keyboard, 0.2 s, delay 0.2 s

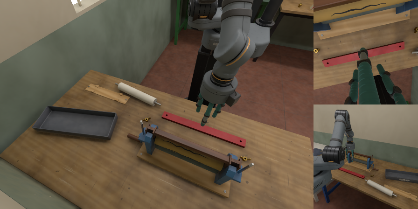R 186 514 330, 0 100 -1, -99 0 -11, 62. Base. Camera 690, -2 80 60, 100 2 0

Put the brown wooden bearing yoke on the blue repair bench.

> a22 r19 s34
